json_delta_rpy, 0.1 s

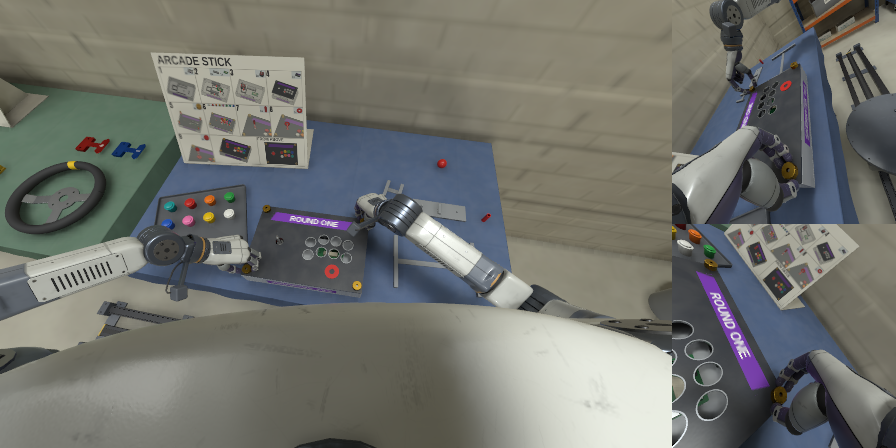R 466 -109 78, 0 -1 -100, 95 32 0, 23, tips 15 29 124, 24 67 125, 6 66 125, -10 43 56, -22 42 51. L 339 236 77, -1 1 -100, -26 97 1, 25, tips 17 -27 124, 24 -68 126, 5 -66 126, -10 -43 56, -22 -42 51. Base. Head -3 62. Camera 115 -4 729, 47 -2 -88, -5 -100 0

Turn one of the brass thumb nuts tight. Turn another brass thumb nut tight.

{"right": {"position": {"x": 0.1, "y": -0.6, "z": 0.2}, "rotation": {"roll": 0.0, "pitch": -0.1, "yaw": 6.3}}, "left": {"position": {"x": -0.3, "y": -0.7, "z": 0.2}, "rotation": {"roll": -0.2, "pitch": -0.1, "yaw": 6.3}, "grip": 0.27, "ring": {"ring_x": 0.0, "ring_y": 0.6, "ring_z": 2.2}, "little": {"little_x": 0.5, "little_y": 0.2, "little_z": 1.8}}}
